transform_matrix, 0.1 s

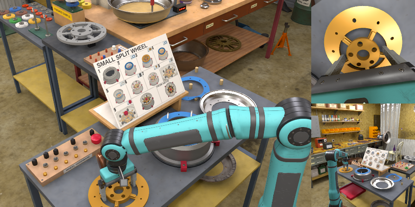R 374 473 -2, 0 0 -100, -10 99 0, 110. Base. Camera -378 736 986, 70 -38 -60, -46 -89 2
matrix: -0.995 -0.103 0.000 0.374 -0.103 0.995 0.000 0.473 0.001 0.000 -1.000 -0.002; gripper: 0.110
base: 0.000 0.000 0.000

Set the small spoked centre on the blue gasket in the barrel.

matrix: -0.995 -0.103 -0.001 0.374 -0.103 0.995 -0.001 0.473 0.001 -0.001 -1.000 -0.002; gripper: 0.075
